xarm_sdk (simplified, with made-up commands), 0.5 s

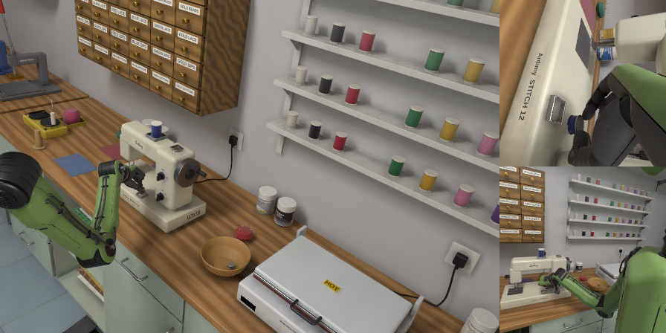R 583 -374 110, 22 -65 -73, 95 31 1, 8, tips 18 30 107, 18 63 108, 6 44 69, -10 41 61. Camera -728 -587 984, 86 -12 -49, -6 -99 13
arm.set_servo_cartesian([583.0, -374.3, 109.9, 179.2, 43.4, 107.7])
arm.set_gripper_position(71)
arm.move_thumb(17.5, 30.0, 106.7)
arm.move_index(17.9, 62.5, 108.5)
arm.move_middle(6.4, 43.5, 68.6)
arm.move_ring(-10.2, 41.0, 60.8)

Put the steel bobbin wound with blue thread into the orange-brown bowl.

arm.set_servo_cartesian([480.4, -412.6, 121.8, 181.7, 41.4, 96.1])
arm.set_gripper_position(0)
arm.move_thumb(17.4, 32.6, 105.9)
arm.move_index(18.7, 58.5, 106.5)
arm.move_middle(6.4, 43.5, 67.6)
arm.move_ring(-10.2, 40.7, 61.0)
